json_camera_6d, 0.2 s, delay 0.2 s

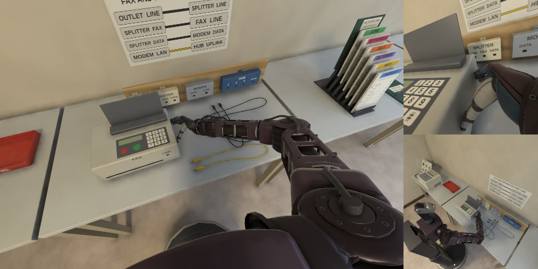R -128 -20 716, -80 50 34, -26 -80 55, 81, tips -1 -16 99, 13 96 101, 2 91 104, -11 90 102, -23 88 86. Base. Head -19 55. Camera 655, -1 -57 -82
{"arm": {"position": [-0.128, -0.020, 0.716], "rotation": [-0.546, -0.346, -0.763, -0.260, -0.795, 0.547], "gripper": 0.081, "thumb": [-0.001, -0.016, 0.099], "index": [0.013, 0.096, 0.101], "middle": [0.002, 0.091, 0.104], "ring": [-0.011, 0.090, 0.102], "little": [-0.023, 0.088, 0.086]}, "base": [0.000, 0.000, 0.000], "head": [-0.327, 0.964]}

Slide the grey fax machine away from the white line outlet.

{"arm": {"position": [-0.181, -0.001, 0.703], "rotation": [-0.520, -0.351, -0.779, -0.285, -0.788, 0.545], "gripper": 0.077, "thumb": [0.034, 0.002, 0.105], "index": [0.023, 0.079, 0.108], "middle": [0.005, 0.087, 0.106], "ring": [-0.011, 0.090, 0.102], "little": [-0.023, 0.088, 0.086]}, "base": [0.000, 0.000, 0.001], "head": [-0.327, 0.964]}
